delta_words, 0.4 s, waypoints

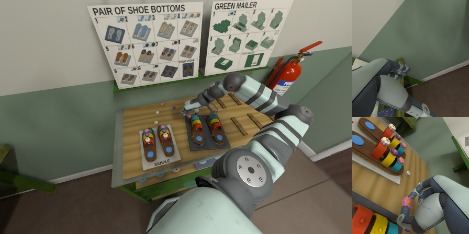R 69 467 408, -2 100 3, -98 -2 18, 9, tips 14 24 90, 15 53 92, 6 38 54, -8 35 48. L -530 347 -16, 0 100 0, 66 0 -75, 81, tips 13 10 103, 18 -89 104, 3 -89 105, -11 -90 102. Base. Head -41 49. Camera 1454, 0 76 65, 100 0 0

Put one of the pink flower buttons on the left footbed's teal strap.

R right 42 down 25 away 24 tipaway 0 close 9t500504499i501496499m500500500r500500500 L left 1 down 1 tipaway 0 B500500500 E501500
